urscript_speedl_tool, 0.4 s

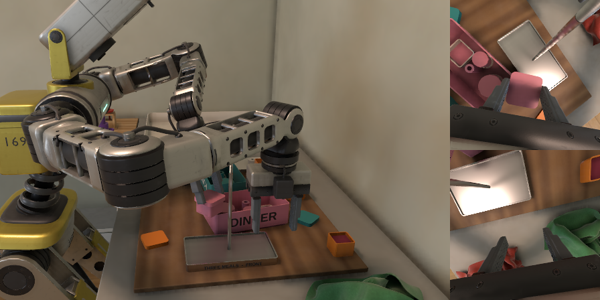R 103 386 658, 0 100 0, 99 0 15, 63. L -28 398 811, 28 93 -23, -63 0 -77, 54. Base. Camera 1310, 1 34 94, 100 -2 0

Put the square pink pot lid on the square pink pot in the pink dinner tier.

speedl(in_tool([0.000, 0.000, 0.000, 0.00, 0.00, 0.00]), a=5) # right
rq_move(108) # right
speedl(in_tool([0.023, -0.120, 0.005, 0.25, 0.01, -0.64]), a=5) # left
rq_move(152) # left
set_base([0.000, 0.000, 0.000])
